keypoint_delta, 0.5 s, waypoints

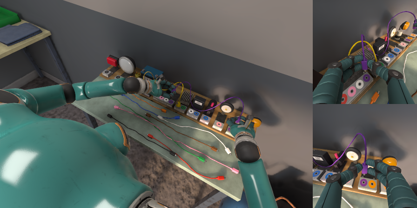R 399 600 416, 34 43 84, 94 -8 -34, 7, tips 0 -13 144, 12 11 145, -12 12 146. L 111 599 586, 82 45 34, 32 13 -94, 8, tips 0 13 144, 12 -12 145, -12 -13 146. Base. Camera 729, 4 77 64, 100 -5 0

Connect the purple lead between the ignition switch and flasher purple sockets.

R495572484510441517496442521t500507498i500496498m500495498 L485575492519433517523435501t500492497i500506498m500508498 B500500500
